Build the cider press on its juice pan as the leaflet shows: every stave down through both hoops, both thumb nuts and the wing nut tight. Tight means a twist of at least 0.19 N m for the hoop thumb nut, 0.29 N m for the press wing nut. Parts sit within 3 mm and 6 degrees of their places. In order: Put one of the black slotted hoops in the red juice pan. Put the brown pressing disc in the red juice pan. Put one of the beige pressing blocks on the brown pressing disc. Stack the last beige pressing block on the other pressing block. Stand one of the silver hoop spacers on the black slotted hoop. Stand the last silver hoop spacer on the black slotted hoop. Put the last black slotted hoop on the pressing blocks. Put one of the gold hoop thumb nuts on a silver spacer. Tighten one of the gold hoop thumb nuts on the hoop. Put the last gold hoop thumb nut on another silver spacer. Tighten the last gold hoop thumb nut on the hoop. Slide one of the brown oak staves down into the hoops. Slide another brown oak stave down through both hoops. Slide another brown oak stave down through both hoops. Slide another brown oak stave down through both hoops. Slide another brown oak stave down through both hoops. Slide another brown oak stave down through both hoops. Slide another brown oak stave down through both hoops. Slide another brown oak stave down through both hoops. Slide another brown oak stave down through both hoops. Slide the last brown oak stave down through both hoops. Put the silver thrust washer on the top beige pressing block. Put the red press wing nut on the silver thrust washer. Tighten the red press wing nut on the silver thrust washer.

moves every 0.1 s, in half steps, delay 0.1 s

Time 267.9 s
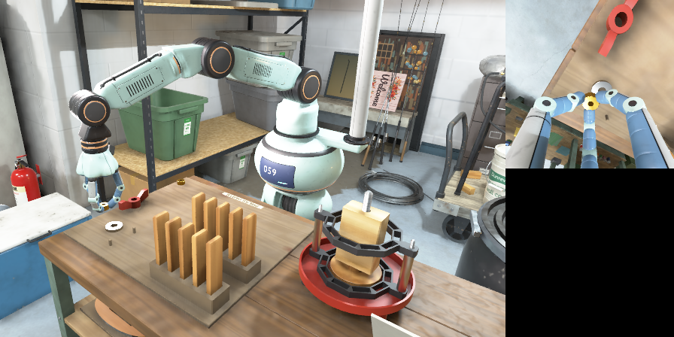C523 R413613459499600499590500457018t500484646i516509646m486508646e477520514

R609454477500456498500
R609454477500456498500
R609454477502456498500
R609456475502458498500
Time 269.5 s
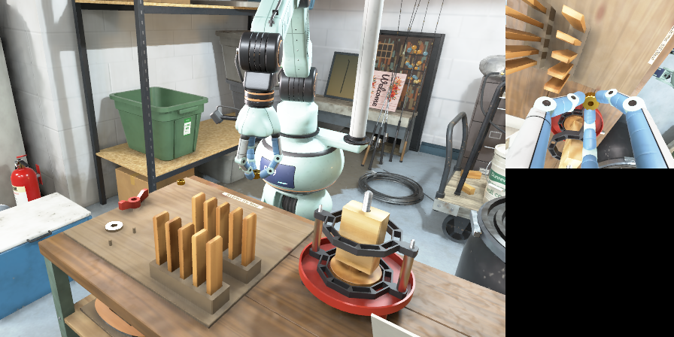C523 R508578436500600500564500577018t500484646i516509646m486508646e525484514

R608510463500468500500
R596526467498478500500
R579538472498488498500
R557536481500494498500
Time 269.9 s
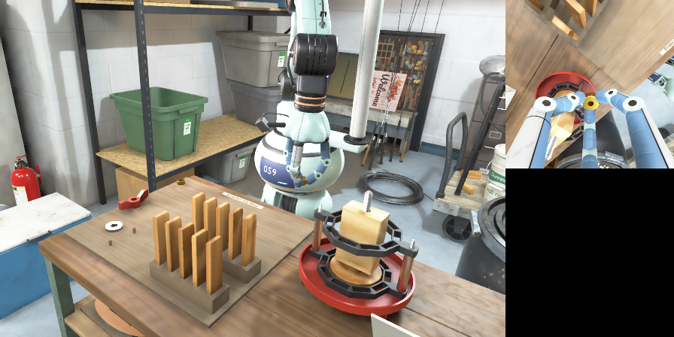C523 R531580428499600500544500590018t500484646i516509646m486508646e534487509

R535528488i481488488m517492491
R516516495
hold
hold
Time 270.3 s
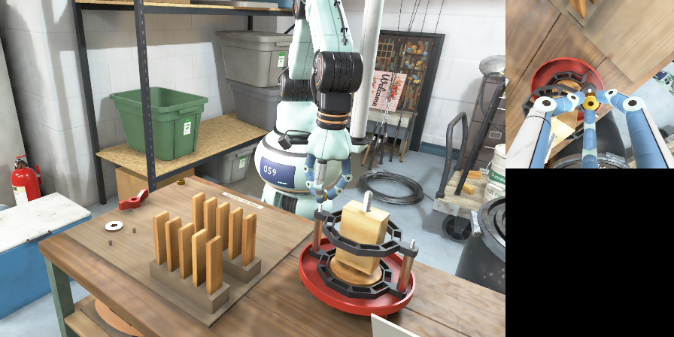C523 R540586425500600500541500591018t500484646i516509646m486508646e538491505

hold
R500514498
R502526498
R502530498
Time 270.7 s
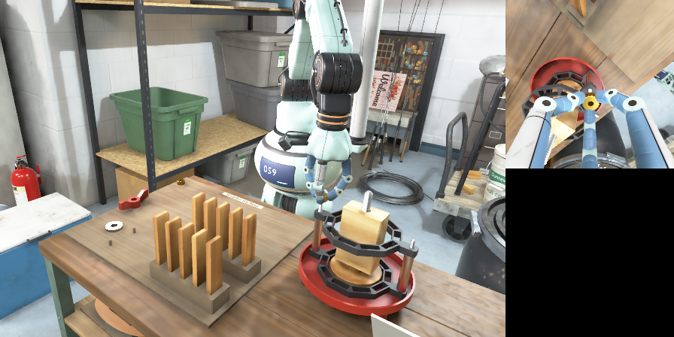C523 R540587425500600500542500591018t500484646i516509646m486508646e538491505

R500526500
R500516500
hold
hold
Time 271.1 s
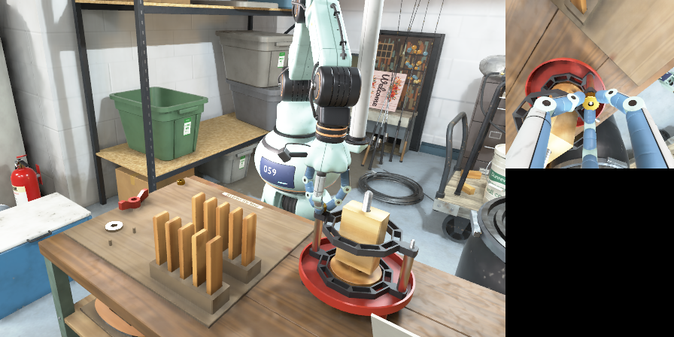C523 R540592425500600500542500591018t500484646i516509646m486508646e538493503

R500504500498544500500t501512494i483490490m515493493
R500504502498588498500t501511495i484490491m513494494
R500504502500604496500t501510495i485492492m511495494
R500504502500604496500t501509496m511495495
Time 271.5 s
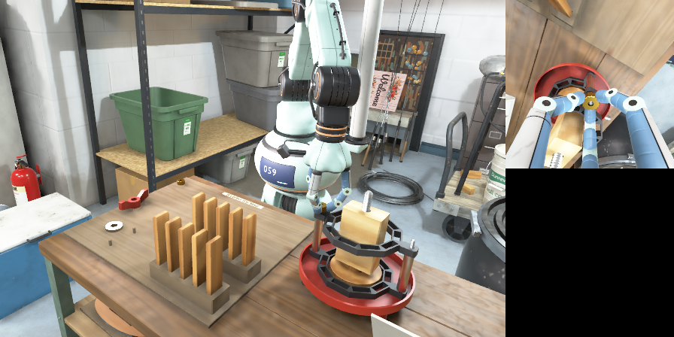C523 R540592425501600499568500573018t500484646i517508646m487508646e538492504

R502504502502602498500t501509496i486493493m510495495
R502504502502606498500t501509496
R502504502502606498500t501509496m509496496
R502504502502604498500t501509496i487494494
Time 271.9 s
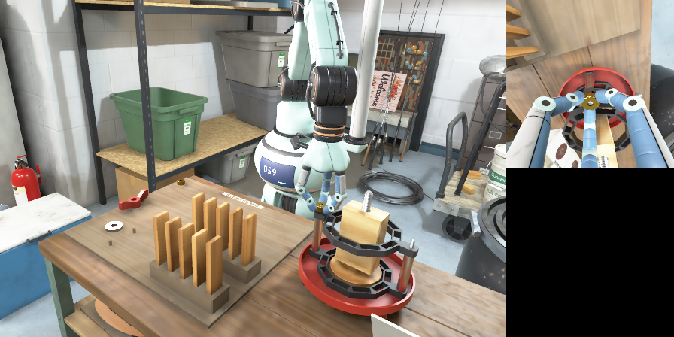C523 R540592425502600498600498494018t500483646i516508646m486508646e537492504

R502504500504604498500t501509496
R504504500504604498500t501509496
R504504500502604498500t501509496
R504504500502604498500
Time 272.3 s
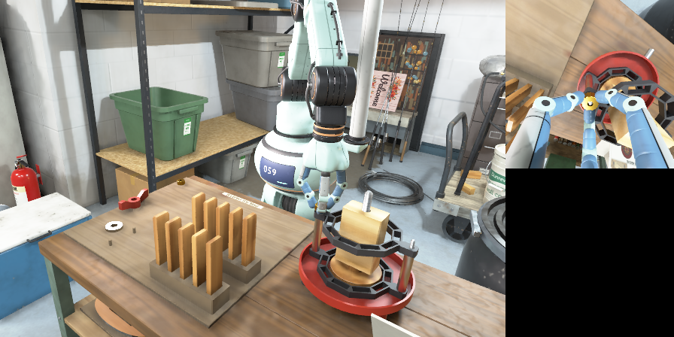C523 R540592425502600498574497432018t500483646i516508646m485508646e537492504

R504504500502604498500
R504504498502606498500
R504504498502604498500
R504504498502602498500
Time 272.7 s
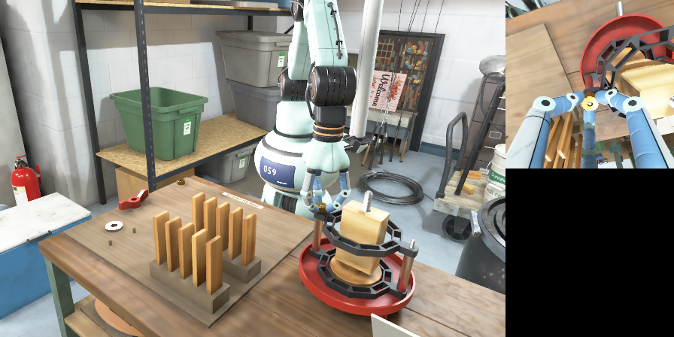C523 R540592425502600498494498400018t500483646i515509646m485507646e537492504

R504504498502606498500
R502504498502606498500
R502504498502606498500i489492495m511497496
R502504498502604500500
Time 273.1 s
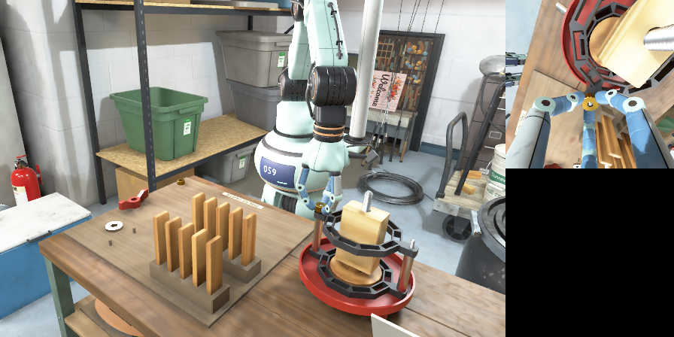C523 R540592425502600498425501433018t500483646i515509646m485508646e537492504

R502504496502604500500
R502506496500604498500
R502506498500606498500
R500504498502606498500
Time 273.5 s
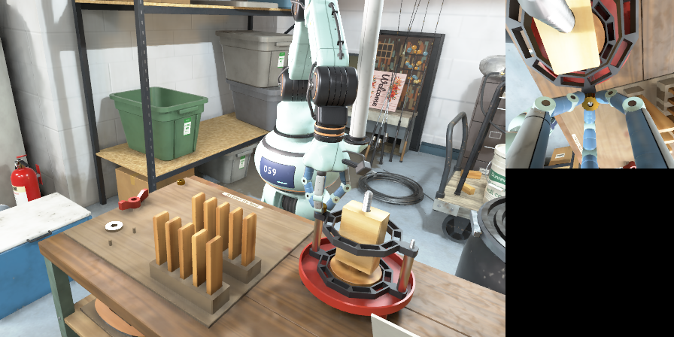C523 R540592425502600498400502505018t500483646i516509646m485509646e538492504

R500504496502604498500
R500506498502604498500
R500506498502604500500
R500506498502596500500
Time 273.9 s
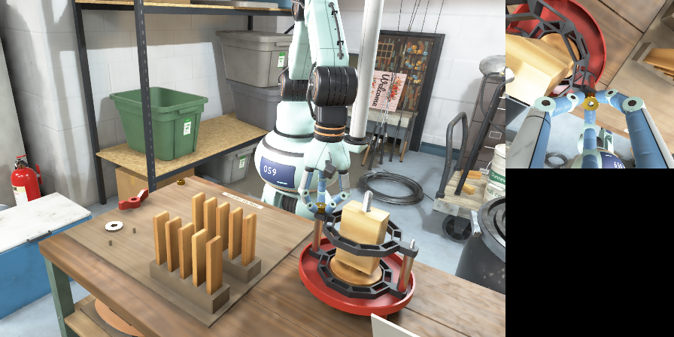C523 R540592425502600498427503568018t500483646i516509646m486509646e538492504

R500504498502562498500
R500504498500522498500
hold
hold
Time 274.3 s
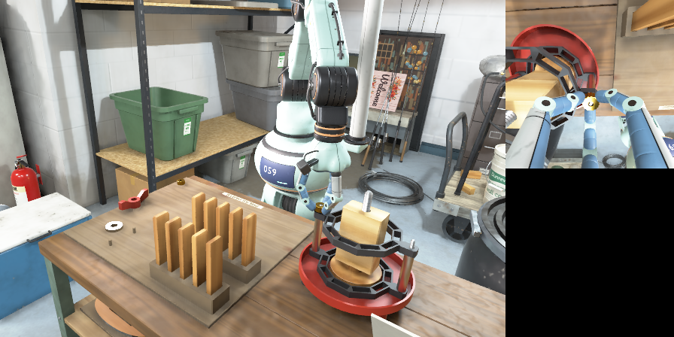C523 R541592425502600498464503593018t500483646i516509647m486509646e538492504

R500506500t500506498i491495496m507496497
Rt500502499i497498499m502499499
Rt500499500i501501500m499501500
Rt500497500i503502500m497502500
Rt500495500i504502500m496503500
Rt500494500i504503500m495503500
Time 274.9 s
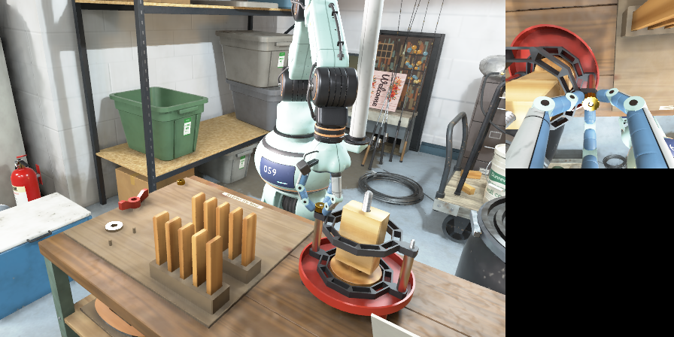C523 R541593425502600498464503593022t500482646i518510647m484510646e538492504

Rt500493501i502502500m496502500
Rt500494501i500501500
R500500498500494500500
R500500498500456500500t500497501
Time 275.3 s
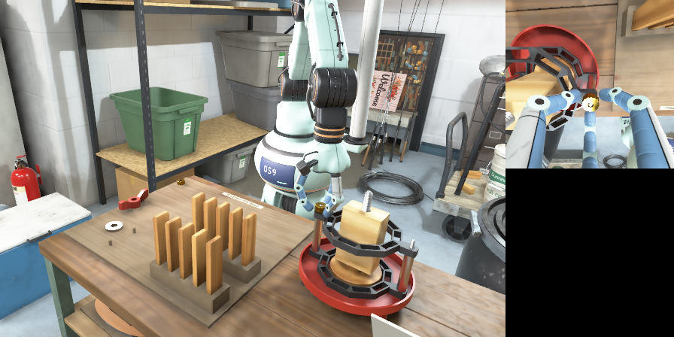C523 R541593425502600498465503593032t500476646i521512647m480512646e538492504

R500498500498416500500
R498496502494398498500t500500501
R498494502490396498500t500502500
R500496500492396500500t500503499
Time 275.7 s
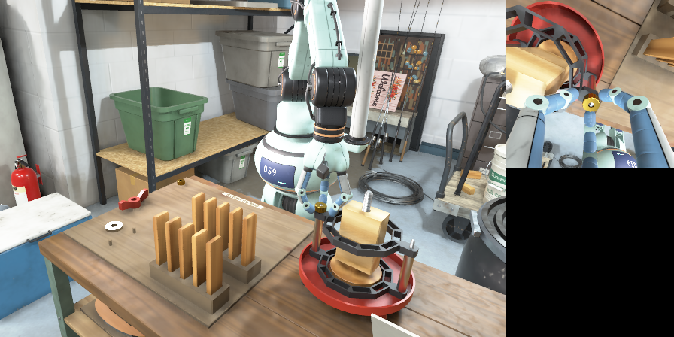C523 R540592425504600496416505555034t500473647i521512647m479512646e537491505

R500500500494396502500
R500502500494394504500
R500500500494394504500
R500500500496396504500
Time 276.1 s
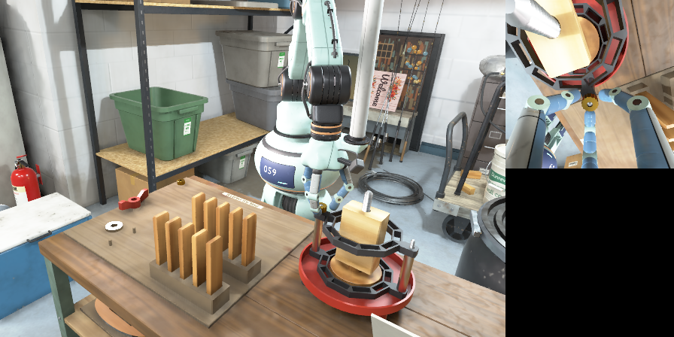C523 R540592425505600495402504478032t500476646i521512647m479512646e537490506

R500500500496394504500
R500500500494394504500
R500500500494396504500
R500500500496396504500
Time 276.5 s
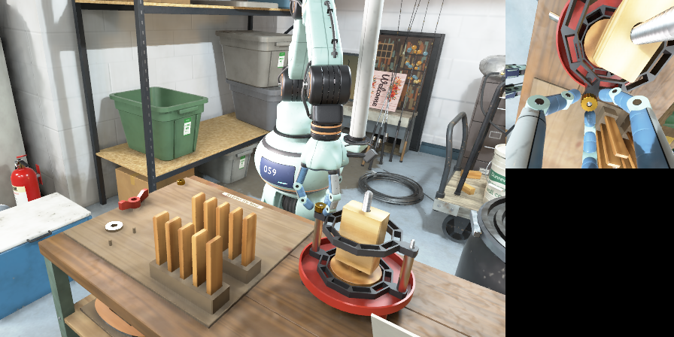C523 R540592425506600495440499420032t500476646i521512647m479512646e537490506

R500500500496396504500
R500500500494396504500
R500500500494396504500
R500500500494396504500
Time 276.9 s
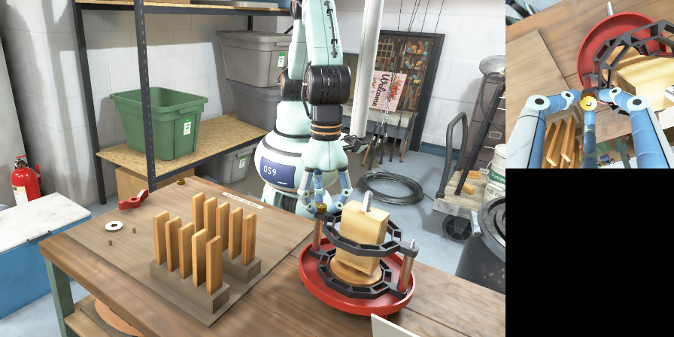C523 R540592425506600495525494403032t500476646i521512647m479512646e536491505

R500502500496396504500
R500500500496396504500
R502500500494396504500
R500500500494396504500
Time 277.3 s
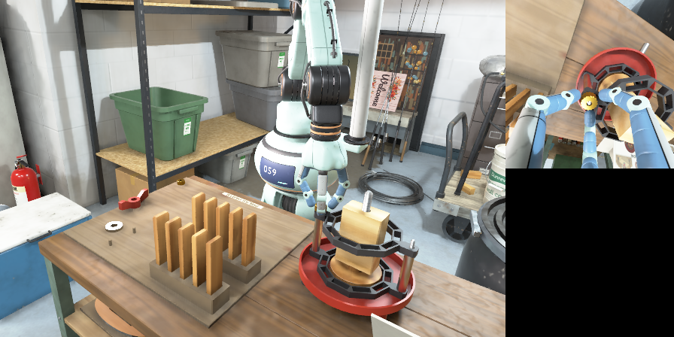C523 R540592425506600496581493442032t500476646i521512647m479512646e536491505

R500500500494398504500
R500500500494396504500
R500500500494394506500
R500502500496394506500
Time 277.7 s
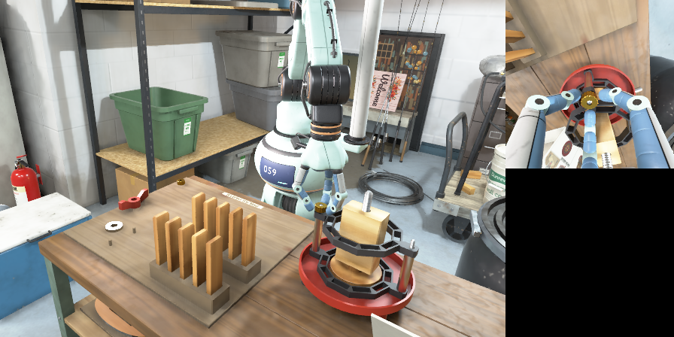C523 R540592425506600496598495517032t500476646i521512647m479512646e536491505

R502504500498396506500
R502504500500394506500
R500504500502404506500
R500502500500440504500
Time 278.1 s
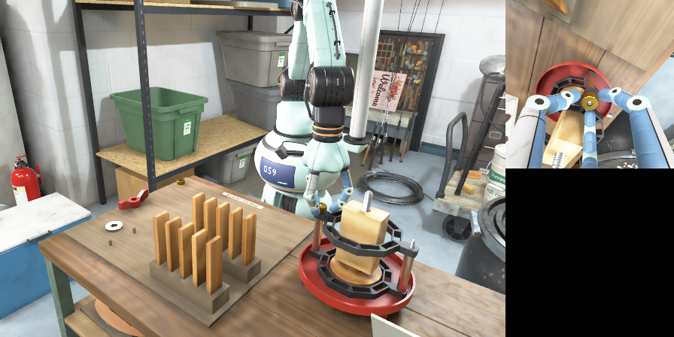C523 R541593425504600498556500583032t500476646i521512647m479512646e537492504

R500500500500478502500
hold
hold
Rt500505500i495497500m505497500
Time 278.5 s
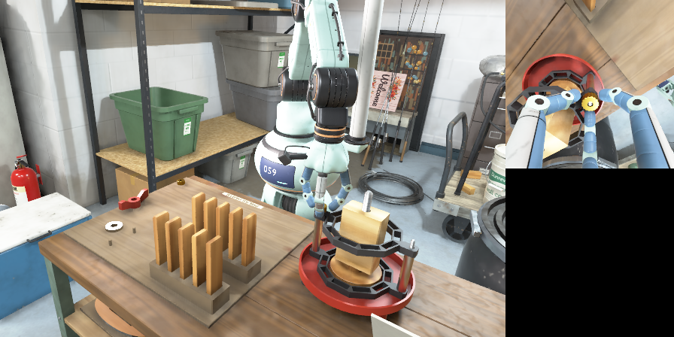C523 R541593425502600499532501595032t500476646i521512647m479512646e538492504

R498498500t500503500i498499499m501499500
Rt500504499i494496498m506496498
Rt500504500i496497500m504497500
Ri497498501
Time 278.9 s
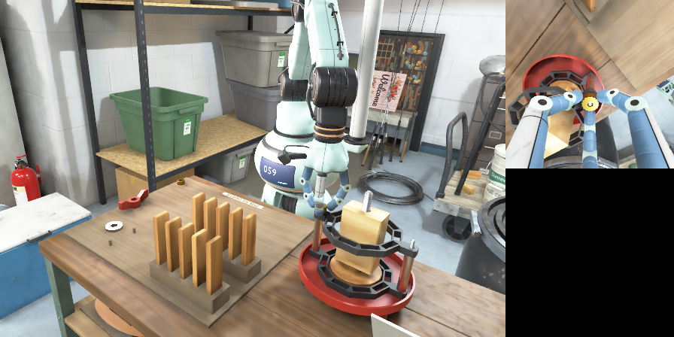C523 R540593425502600499532501595022t500481646i517509646m484509646e538492504

Rt500503501i502501501m498501501
Rt500501499i496498498m503499498
Rt500504497i491495495m508496496
R500500500500506500500t500507496i488493493m511494494
R500500500500544500500i489494494m510495495
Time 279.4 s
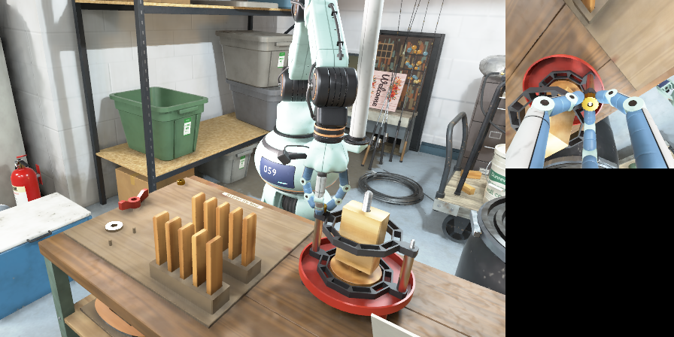C523 R540593425502600499533500595020t500482646i516509646m484509646e538492504

R500500498502584500500m509495496
R500500498502602500500
R500500500502606500500m508495496
R500500500502604498500
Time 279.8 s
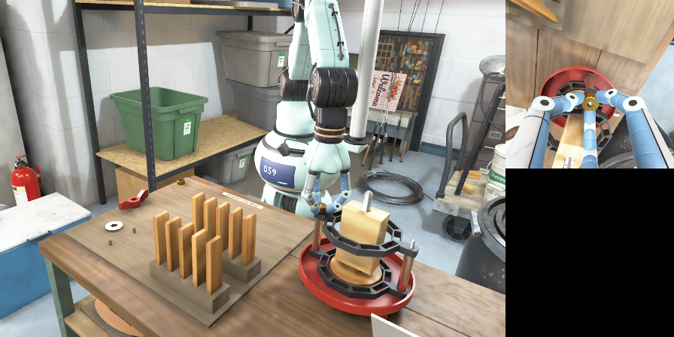C523 R540593425502600499587499549019t500483646i516508646m485509646e538492504

R500500500502606498500
R500500500502606498500
R502500500502606498500
R502500500502604500500
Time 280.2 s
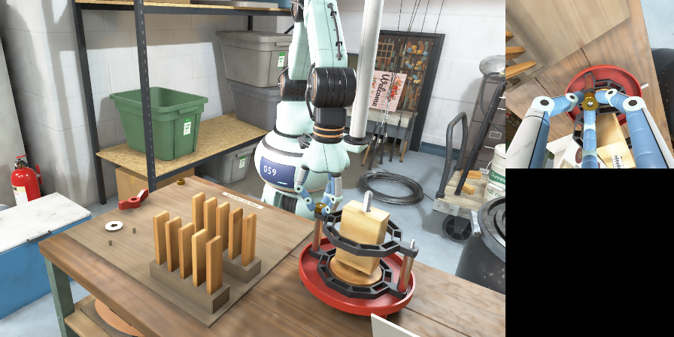C523 R540593425503600499596497472019t500482646i516508646m485508646e537492504

R502500500504606500500
R502500500502606498500
R502500500502606498500
R502500500502606498500
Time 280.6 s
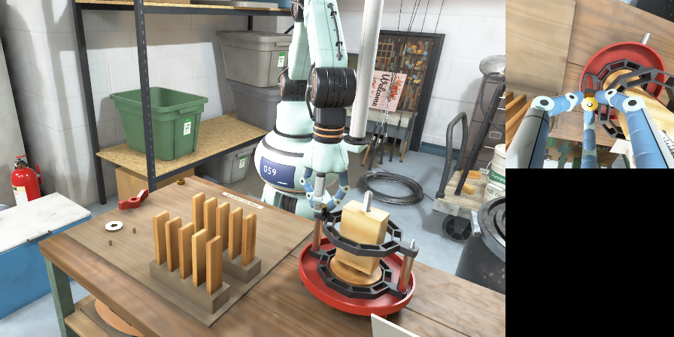C523 R540593425502600498555497416019t500482646i516508646m485508645e537492504

R502500498502604498500
R502500498502604498500m508497497
R502500498502606500500
R502500498502604500500
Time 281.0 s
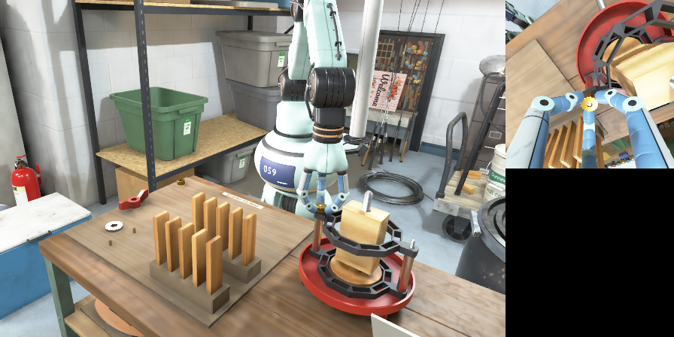C523 R540593425503600498478499402019t500482646i515508646m485508646e537492504

R502500498500606498500
R502500498500606498500
R502500498502606498500
R502500498502604500500
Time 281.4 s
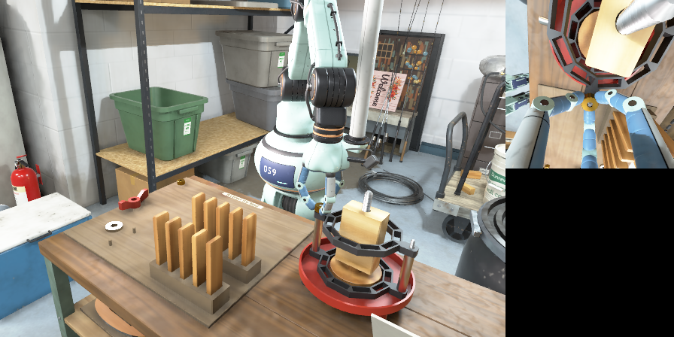C523 R540593425502600498415501448019t500482646i515509646m484508646e537492504

R500500498502606500500
R500500498500606498500
R500500498500604498500
R500500498502606500500
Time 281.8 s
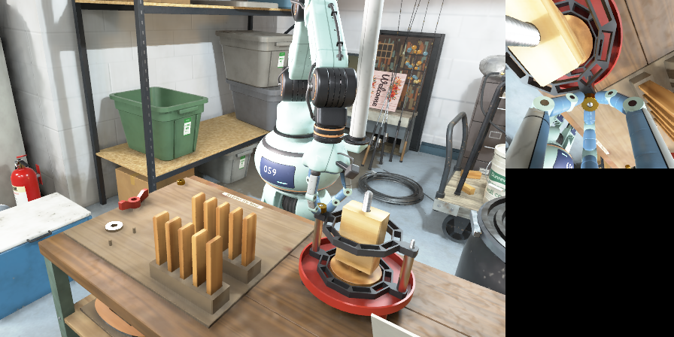C523 R540593425502600498406503535019t500483646i515509646m485509646e537492504

R500500498502606500500
R500500498502606500500
R500500498502598500500
R500500498500560500500
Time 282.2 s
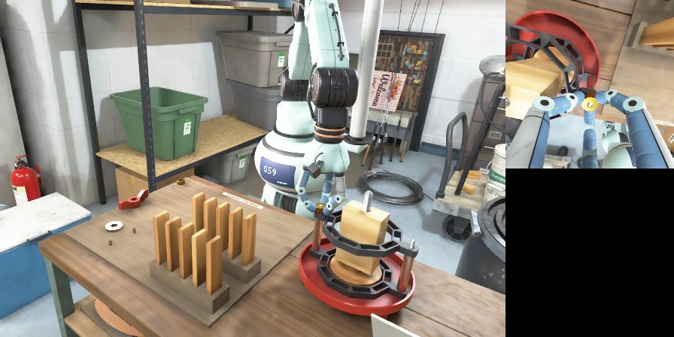C523 R540593425501600499450502587019t500483646i515509646m485509646e538492504

R500500500500522500500
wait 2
Rt500505498i492495496m506497497
Rt500502499i497498499m502499499
Rt500499500i501501500m499501500
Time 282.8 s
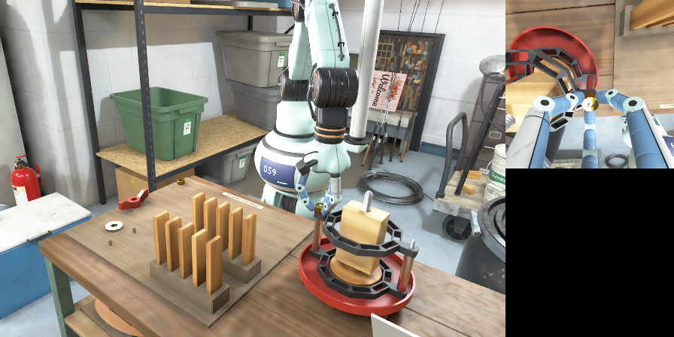C523 R540593425501600499466502594020t500482646i516509646m484509646e538492504

Rt500497500i503502500m497502500
Rt500496500m497502500
Ri502501500
Ri502501500m498501500
Rt500498500
R500500500500492500500m498501500
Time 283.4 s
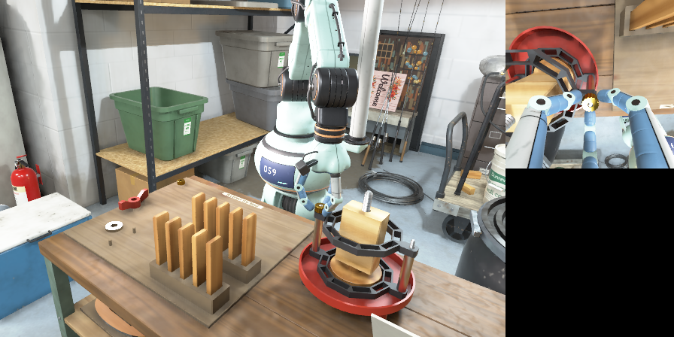C523 R540593425501600499466502594028t500478646i519511646m481511646e538492504

R500500500498456498500t500498501
R500498500496416498500
R500496500492398498500
R498494500490396498500i501501500
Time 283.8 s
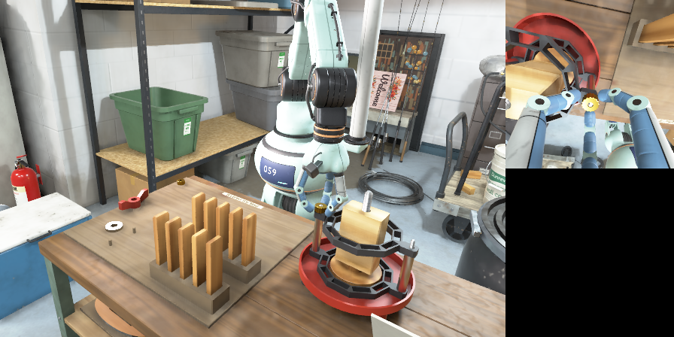C523 R540593425502600498437503578031t500476646i520511646m479512646e537492504

R498496502492396500500
R500500500494396502500
R500500498494394504500
R500500500494394504500
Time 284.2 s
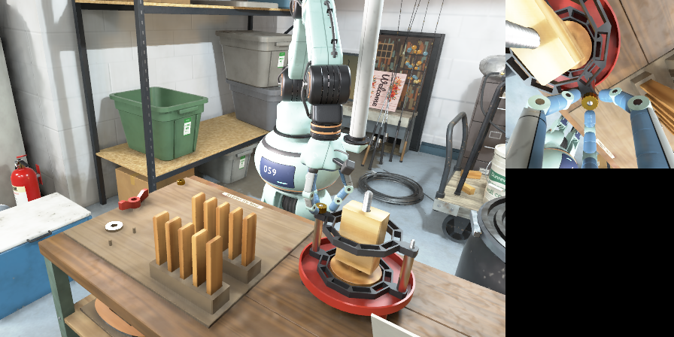C523 R540592425505600495401506509032t500476647i521512646m479512646e537490506

R500500500496394504500
R500500500496396504500
R500500500494396504500
R500500500494394504500
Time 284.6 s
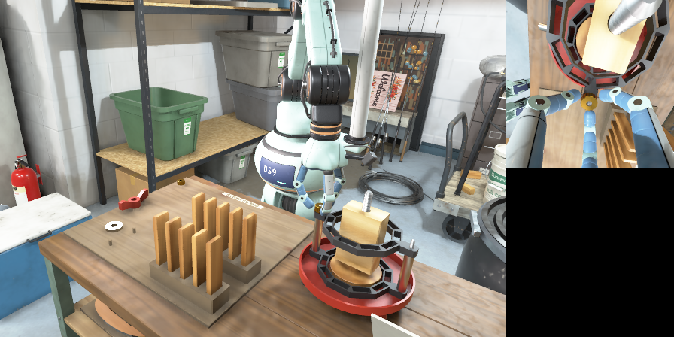C523 R540592425506600495431501428032t500476647i521512646m479512646e536490506

R500500500494394504500
R500500500494394504500
R500500500494394504500
R500500500494394506500
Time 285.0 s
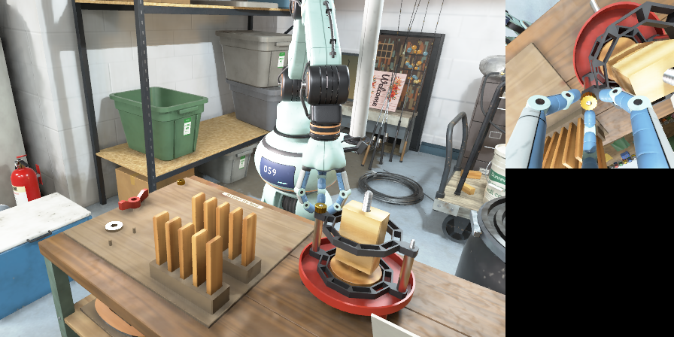C523 R540592425506600495494496400032t500476647i521512646m479512646e536491506

R500500500496394506500
R502500500496396504500
R500500500494396504500
R500500500494396504500
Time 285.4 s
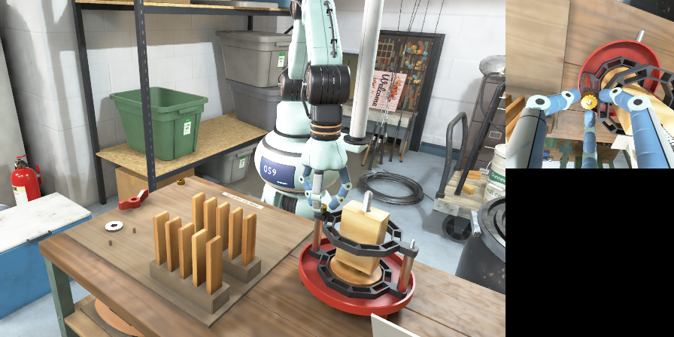C523 R540592425506600496575493434032t500476647i521512646m479512646e536491505

R500500500496394504500
R500500500496396504500
R500500500494394504500
R500500500494394504500
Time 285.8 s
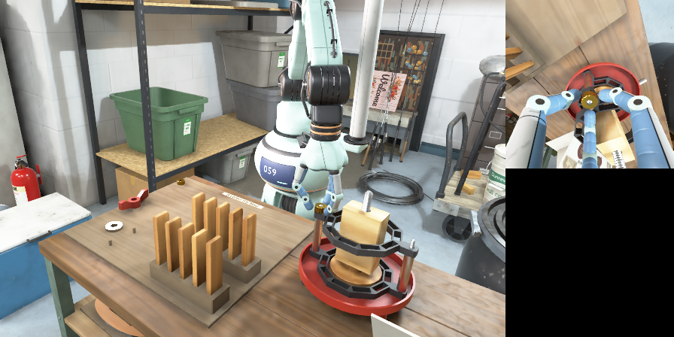C523 R540592425506600497600494498032t500476647i521512646m479512646e536491505

R500502500496394506500
R500504500498394506500
R502504500500396506500
R502504498500402506500
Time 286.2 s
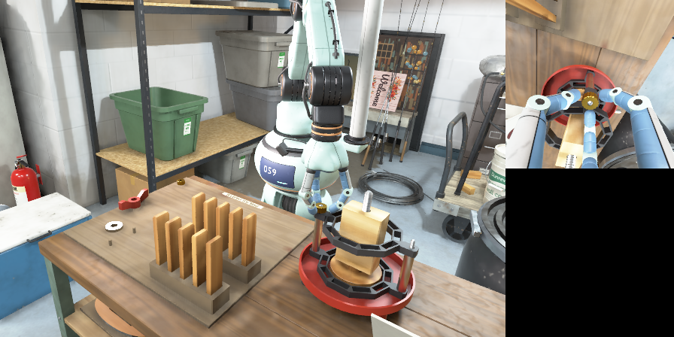C523 R540592425504600497571499571032t500476647i521512646m479512646e537492504

R500502498500438504500
R500500500500478502500
hold
hold
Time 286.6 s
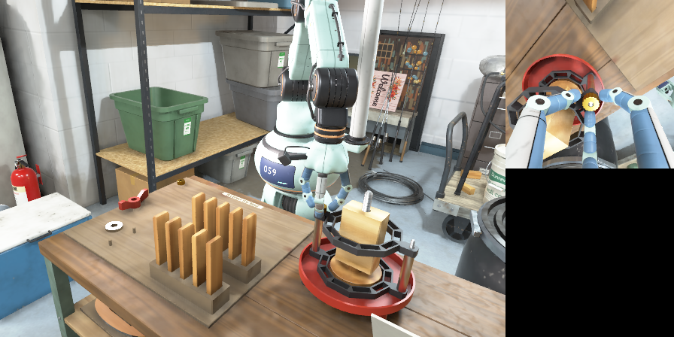C523 R540593425502600499531501595032t500476647i521512646m479512646e538492504

R500500502t500506500i496497501m504497501
Rt500511500i491494501m509494501
Rt500504500i497498500m503498500
Rt500504498i494497497m506497497
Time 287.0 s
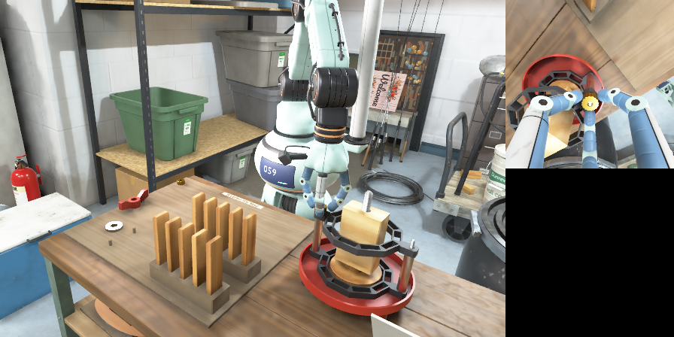C523 R540593425502600499531501595021t500482647i517510648m484509647e538492504

Rt500507496i491495494m508496495
Rt500506497i493496496m506496496
hold
Rm505497498
Ri494496497
hold
R500496500
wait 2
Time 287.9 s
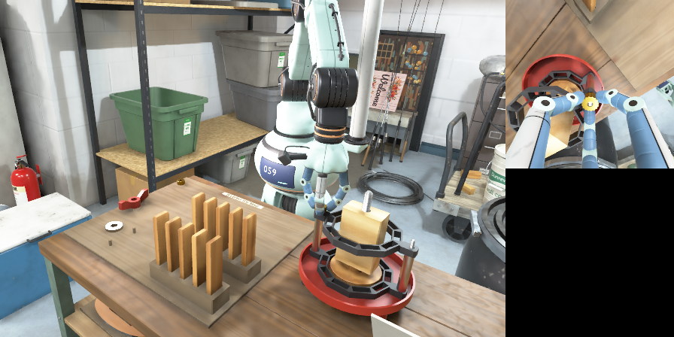C523 R540593425502600499531501595020t500483646i516509646m484509646e538492504

R500498502500544500500
R500498502500588500500
R500498502502606500500
R500498500502604498500t500507497i492495496m506496497
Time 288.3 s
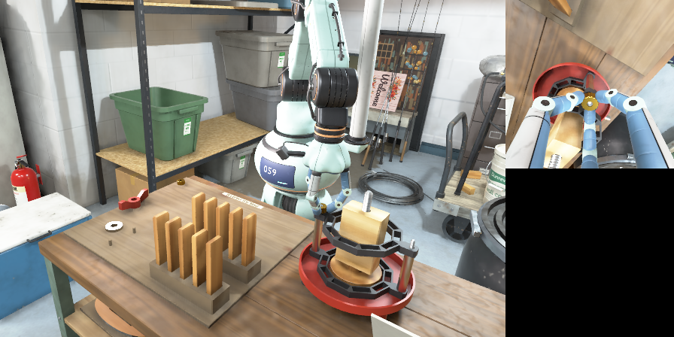C523 R540593425501600498574500567020t500482646i516509646m485509646e538492504

R500498500502606498500t500508497i491495496m508495496
R500498502502606498500t500508496i490495495
R500498502502606498500
R500498502504606498500
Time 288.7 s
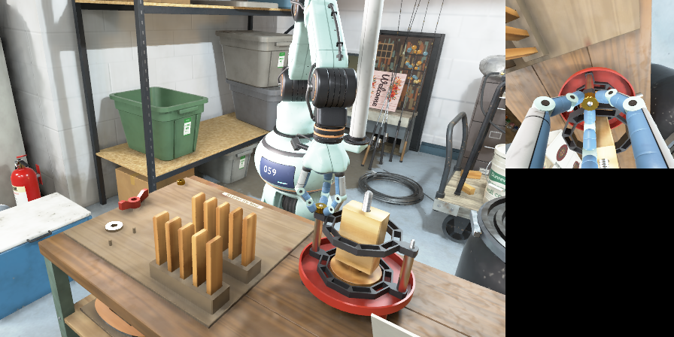C523 R540593425502600498600498503019t500483646i516509646m485509646e537492504

R500498502504606498500
R502498502502606500500
R502498502502606500500
R502496502502606498500
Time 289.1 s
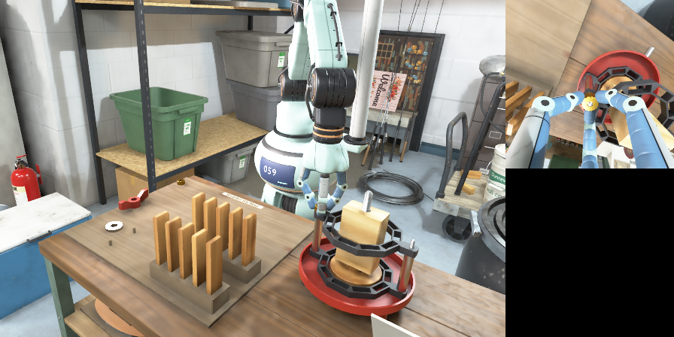C523 R540593425502600498571497430019t500483646i516509646m485508646e537492504

R502496500502606498500
R502498500502606498500
R502498500502604500500
R502496500502604500500
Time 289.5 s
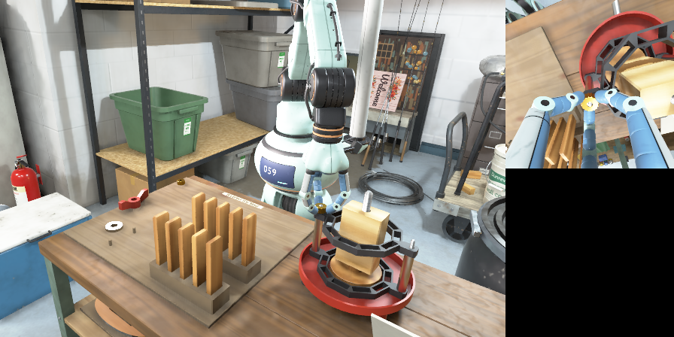C523 R540593425502600498489499401019t500483646i516508646m484509646e537492504

R502496500502606498500
R502498500502606498500m508494496
R502498500502606498500
R502498500502606500500
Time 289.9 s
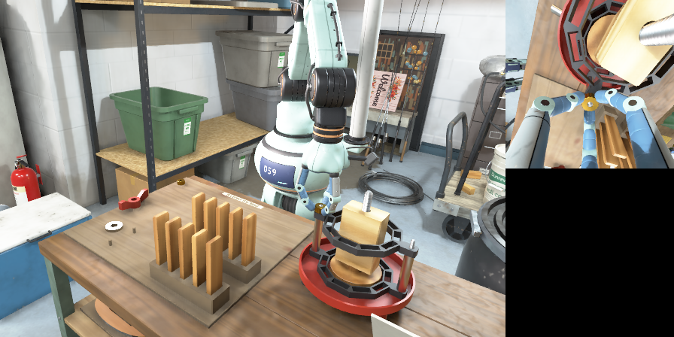C523 R540593425502600498421501439019t500483646i516508646m484509646e537492504

R500498500502606500500
R500498500500604500500
R500496500500606498500
R500496500502606498500
